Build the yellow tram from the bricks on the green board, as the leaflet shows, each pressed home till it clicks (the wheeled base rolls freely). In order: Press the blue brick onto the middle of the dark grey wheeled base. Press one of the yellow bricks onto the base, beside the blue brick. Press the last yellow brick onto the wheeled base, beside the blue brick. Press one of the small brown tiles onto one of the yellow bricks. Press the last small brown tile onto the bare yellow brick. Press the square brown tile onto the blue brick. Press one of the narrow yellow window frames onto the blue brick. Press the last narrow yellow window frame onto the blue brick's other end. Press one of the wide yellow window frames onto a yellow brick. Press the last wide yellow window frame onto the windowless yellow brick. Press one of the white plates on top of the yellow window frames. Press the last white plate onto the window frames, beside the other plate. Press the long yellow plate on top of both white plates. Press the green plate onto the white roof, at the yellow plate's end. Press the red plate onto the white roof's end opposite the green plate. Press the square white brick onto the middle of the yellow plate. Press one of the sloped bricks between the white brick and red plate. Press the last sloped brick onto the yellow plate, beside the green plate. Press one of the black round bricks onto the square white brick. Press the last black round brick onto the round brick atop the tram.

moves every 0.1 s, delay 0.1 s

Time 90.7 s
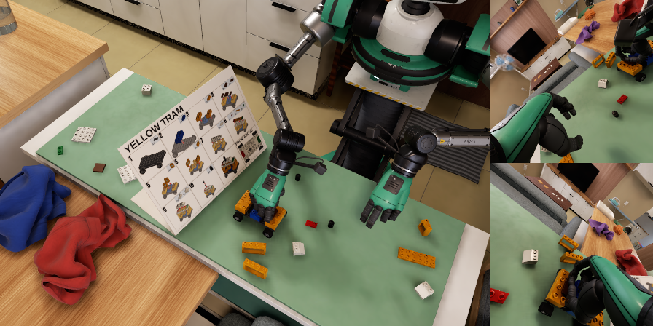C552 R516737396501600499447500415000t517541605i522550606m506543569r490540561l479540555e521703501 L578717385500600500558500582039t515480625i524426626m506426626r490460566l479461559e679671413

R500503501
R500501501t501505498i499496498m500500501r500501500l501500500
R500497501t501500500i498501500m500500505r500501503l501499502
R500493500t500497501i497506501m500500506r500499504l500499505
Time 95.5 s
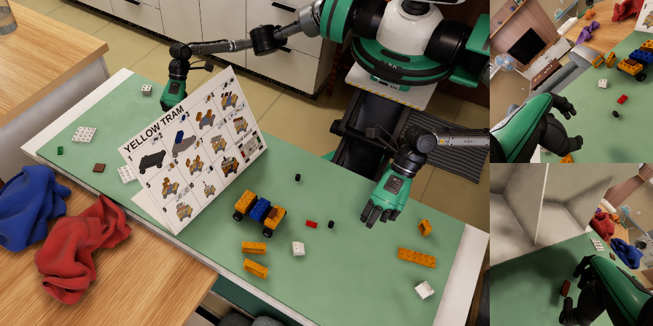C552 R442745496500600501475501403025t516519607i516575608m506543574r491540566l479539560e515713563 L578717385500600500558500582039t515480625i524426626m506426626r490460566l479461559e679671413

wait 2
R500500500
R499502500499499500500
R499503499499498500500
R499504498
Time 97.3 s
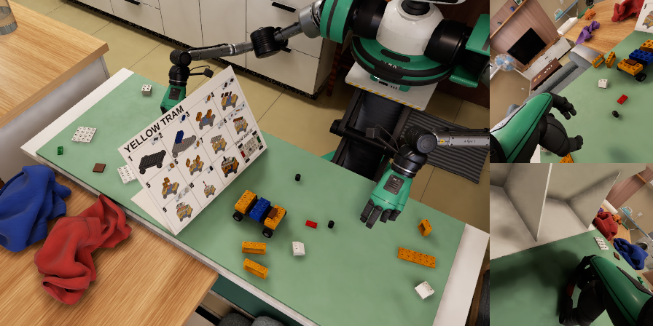C552 R442751495500600500476500403025t516519607i516575608m506543574r491540566l479539560e516714562 L578717385500600500558500582039t515480625i524426626m506426626r490460566l479461559e679671413

R500502500
R500503500
R500500500
Ri500500501
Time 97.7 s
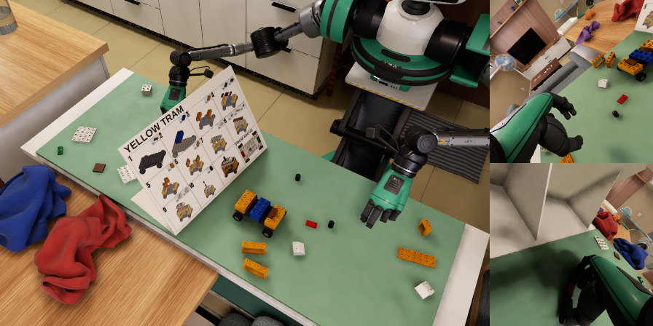C552 R442751495500600500476499403025t516519606i516575607m506543574r491540566l479539560e516714562 L578717385500600500558500582039t515480625i524426626m506426626r490460566l479461559e679671413

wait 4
Ri500499500
Rt501504500i501495500
R501501500
Ri500495500
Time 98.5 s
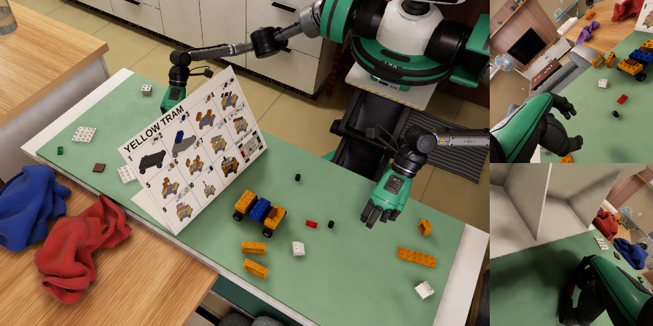C552 R442751495500600500476499403021t517522606i517571607m506543574r491540566l479539560e516714562 L578717385500600500558500582039t515480625i524426626m506426626r490460566l479461559e679671413

R500501501t500502500i500495500
R500501501
Rt500503500i501495500
R500499501t500502500i500500501
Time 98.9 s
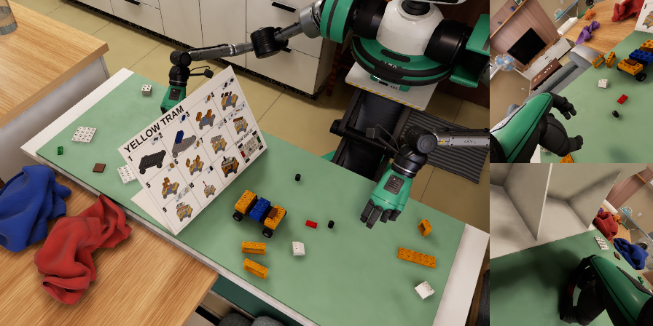C552 R442751495500600500476499403017t517524607i517568607m506543574r491540566l479539560e516714562 L578717385500600500558500582039t515480625i524426626m506426626r490460566l479461559e679671413

R500497501t500502499i500497499m500500499r500500499
R500493500t500505498i501494497m500500497r500500497l500500498
R500490500t501508497i502491496l501500497
R500488500m500500497r499500497
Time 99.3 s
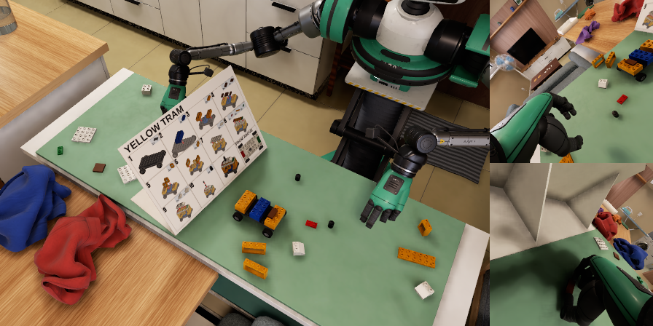C552 R442749496500600500476500403015t517525606i517567607m506543572r491540564l479539558e515714562 L578717385500600500558500582039t515480625i524426626m506426626r490460566l479461559e679671413

R500488500t501509497i502490497m500500497r499500497l501501497
R500492500m500500497
Ri501490496m500500497r500500497l500500498
Rt500510496m500500497r500501497l500500498
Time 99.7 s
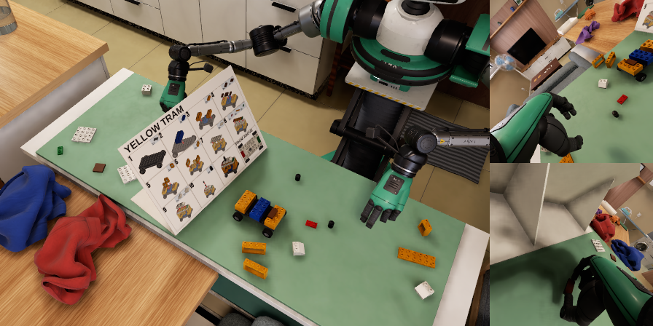C552 R442745495500600500476500403015t518525607i518567608m506543569r490540561l479539555e515713562 L578717385500600500558500582039t515480625i524426626m506426626r490460566l479461559e679671413

hold
R500498500m500500497r500501497l500501498
R500489500
R500478500
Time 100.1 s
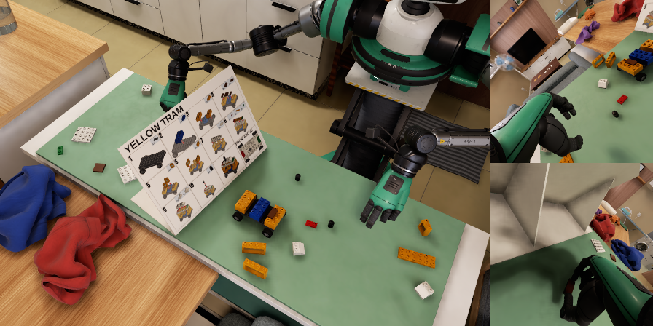C552 R442744495500600500476500403015t518525607i517567608m506543565r490541557l478540553e514712562 L578717385500600500558500582039t515480625i524426626m506426626r490460566l479461559e679671413

R500465500500501499500m500501498r500501499l500501499
R500455500500502499500
R500449500500502500500
R501446500500502500500
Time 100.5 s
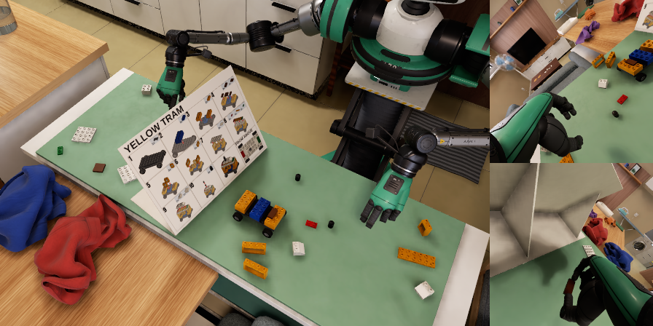C552 R442726495500600500474500403016t518525607i517567608m506544563r490542557l478541552e510706563 L578717385500600500558500582039t515480625i524426626m506426626r490460566l479461559e679671413

R501445500500503499500
R500446501499503499500
R500446501499502499500
R500446500500502499500
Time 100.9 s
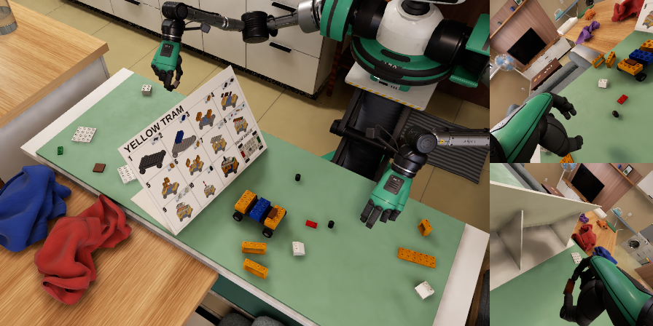C552 R442702495501600499471499404016t518525607i517567608m506544563r490542557l478541552e505696561 L578717385500600500558500582039t515480625i524426626m506426626r490460566l479461559e679671413

R501445499500503500500
R503447496499503500500
R508452487499502500500
R514458477500502499500
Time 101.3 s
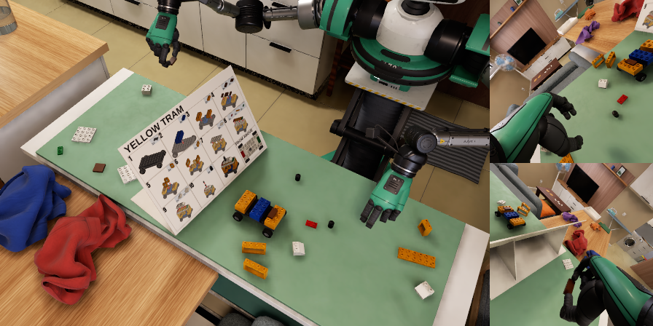C552 R444680493501600499467499406016t518525607i517567608m506544563r490542557l478541552e500684557 L578717385500600500558500582039t515480625i524426626m506426626r490460566l479461559e679671413

R522471466500503500500
R527484458499503500500
R529494455499502500500
R529498455499502500500
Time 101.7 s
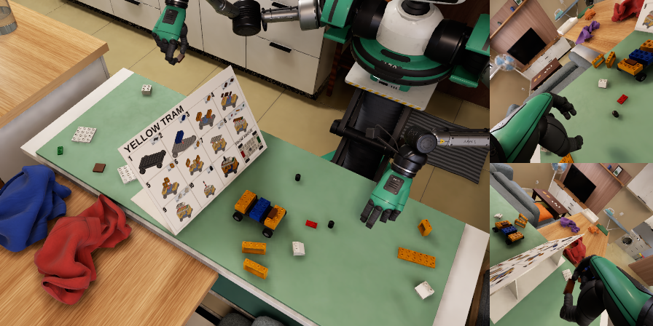C552 R454671476502600499463499407016t518525607i517567608m506544563r490542557l478541552e498682546 L578717385500600500558500582039t515480625i524426626m506426626r490460566l479461559e679671413

R529500454499503500500
R529500454
R529500454500502499500
R528501455500503499500
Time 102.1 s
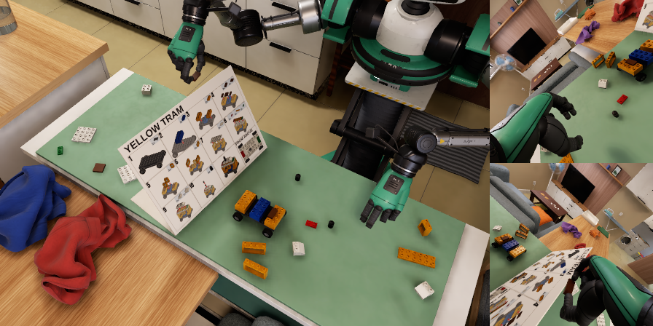C552 R467672456502600498460499408016t518525607i517567608m506544563r490542557l478541552e499683533 L578717385500600500558500582039t515480625i524426626m506426626r490460566l479461559e679671413

R528506456499503500500
R528512457499502500500
R526521459499502500500
R523529463499503500500
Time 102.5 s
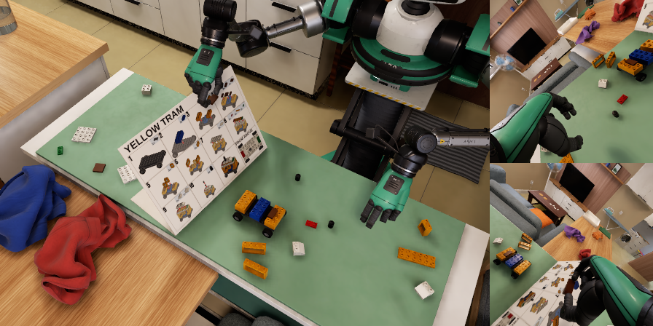C552 R479677438502600498457499410016t518525607i517567608m506544563r490542557l478541552e502685521 L578717385500600500558500582039t515480625i524426626m506426626r490460566l479461559e679671413

R520537468
R518542472500502500500
R517544475499503500500
R516545475499503500500
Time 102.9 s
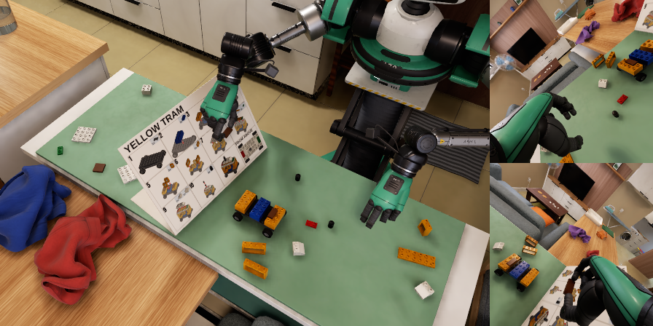C552 R487694425502600497453499412016t518525607i517567608m506544563r490542557l478541552e506694517 L578717385500600500558500582039t515480625i524426626m506426626r490460566l479461559e679671413

R516545475499503500500
R516545475
R516545476500502500500
R515545477500503500500
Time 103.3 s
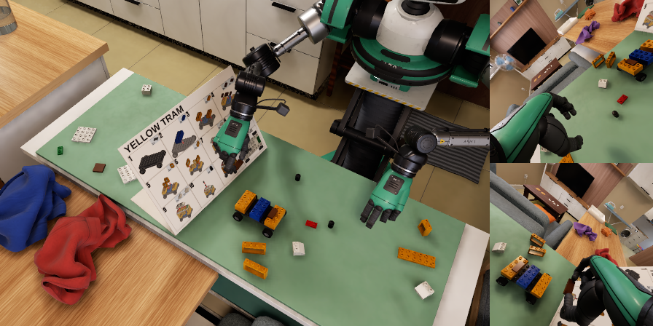C552 R494714414503600497450499413016t518525607i517567608m506544563r490542557l478541552e512702514 L578717385500600500558500582039t515480625i524426626m506426626r490460566l479461559e679671413

R513542480499503500500
R510537484
R506529491499501500500
R503520496
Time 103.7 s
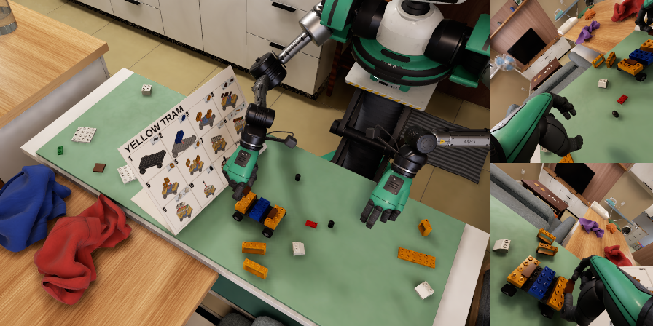C552 R499730407503600496447498415016t518525607i517567608m506544563r490542557l478541552e517707511 L578717385500600500558500582039t515480625i524426626m506426626r490460566l479461559e679671413

R501511499
R500503500500500500500
hold
hold
hold
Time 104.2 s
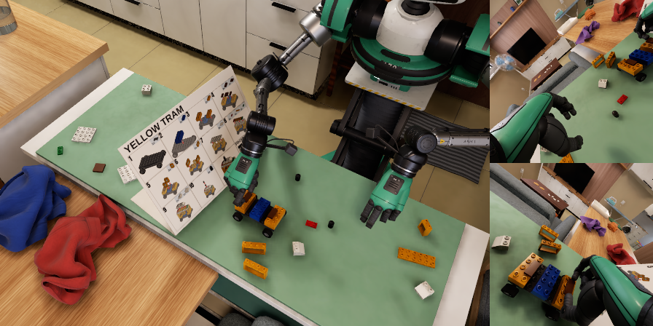C552 R499733407503600496447498415016t518525607i517567608m506544563r490542557l478541552e517708511 L578717385500600500558500582039t515480625i524426626m506426626r490460566l479461559e679671413

hold
hold
R500499501
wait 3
R501500500
R502502500500499499500
R503504501
R502505501
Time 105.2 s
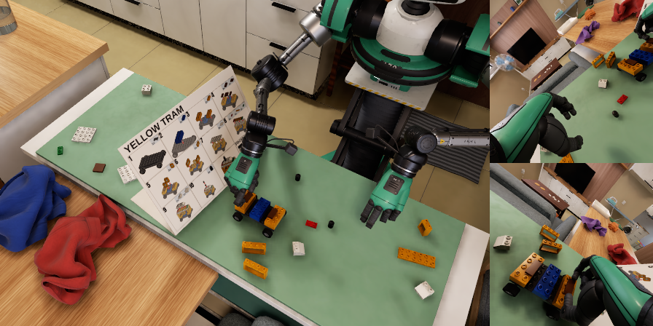C552 R500734407504600496448498415016t518525607i517567608m506544563r490542557l478541552e517709512 L578717385500600500558500582039t515480625i524426626m506426626r490460566l479461559e679671413

R501504501
R500503500
R500502500
R500502500
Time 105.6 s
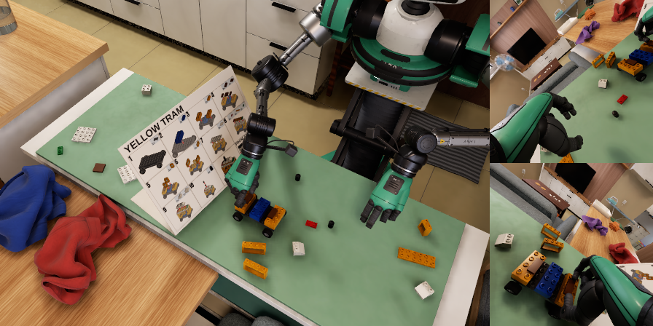C552 R500735407504600496448499415016t518525607i517567608m506544563r490542557l478541552e518709512 L578717385500600500558500582039t515480625i524426626m506426626r490460566l479461559e679671413

R500502500
R500502500
hold
R500500500
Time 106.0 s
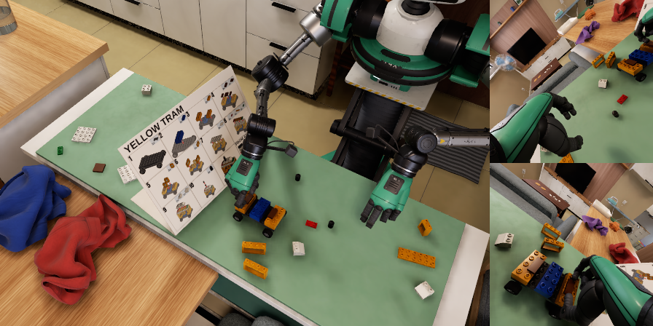C552 R500736407504600496448498415016t518525607i517567608m506544563r490542557l478541552e518710512 L578717385500600500558500582039t515480625i524426626m506426626r490460566l479461559e679671413

hold
hold
hold
hold
